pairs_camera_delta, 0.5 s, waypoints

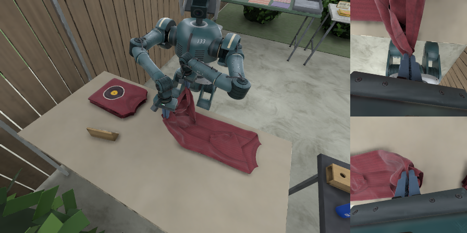R -47 -6 873, -1 64 77, -94 -27 21, 4. L 77 -193 1032, 9 49 87, -81 -47 35, 2. Base. Camera 1661, 2 -64 -77

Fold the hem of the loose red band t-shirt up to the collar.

R: position x=+0 y=+0 z=+0 rotation rx=+0.0 ry=+0.0 rz=+0.1 grip=-3 | L: position x=+0 y=+0 z=+0 rotation rx=+0.0 ry=+0.0 rz=+0.0 grip=-2 | base forward=+0 left=+19 turn_left=+0.0
